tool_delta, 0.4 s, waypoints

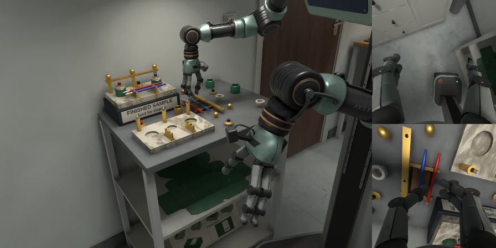R 5 446 1138, 1 100 -3, -66 -1 -75, 20, tips 0 -19 145, 12 18 146, -12 18 146. L 80 392 450, -41 91 -7, -16 0 99, 126, tips 0 75 145, 12 -74 147, -12 -74 147. Base. Camera 534, -3 46 89, 100 6 0

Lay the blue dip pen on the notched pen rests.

R485458538502496532501t500500500i500500500m500500500 L500500500 B500500500
